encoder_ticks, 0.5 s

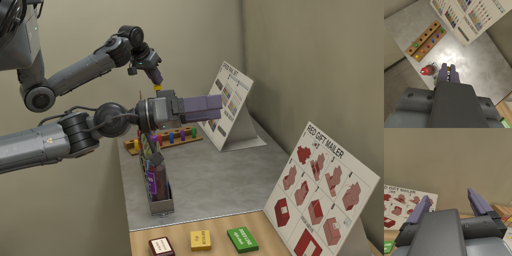R joints -33 29 2 134 22 -15 -8, 459 -365 464, 99 -13 3, -13 -87 47, 94. L joints -7 15 17 119 27 -88 6, 426 508 328, 38 38 -84, 71 -71 0, 8. Torso joints 634. Base. Camera 257 -1421 788, 13 94 -32, 98 -17 -9
1671,2377,2069,3567,2302,1882,1961,94,1966,2219,2241,3403,2360,1043,2114,8,634,0,0,2048

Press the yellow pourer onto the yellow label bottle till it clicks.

1671,2377,2069,3567,2302,1882,1961,94,1890,2489,1941,3567,2379,930,2525,0,634,0,0,2048
